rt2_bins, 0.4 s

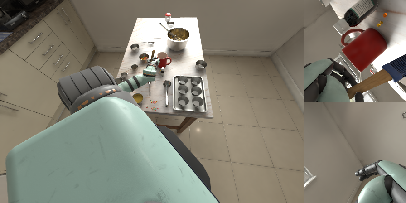R 495 54 1396, 50 83 -25, 85 -53 -8, 81, tips 13 -10 103, 18 89 104, 3 90 105. L 418 548 914, 20 97 -17, -98 21 4, 5, tips 15 -26 90, 15 -51 91, 5 -37 55. Head 52 60. Camera 65 54 1416, 25 39 -89, 78 -62 -5

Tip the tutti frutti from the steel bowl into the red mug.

0 128 128 128 128 128 128 0 128 128 128 128 128 128 128 128 128 120 92 128 126 129 123 255 128 128 128 128 128 128 128 128 128 128 128
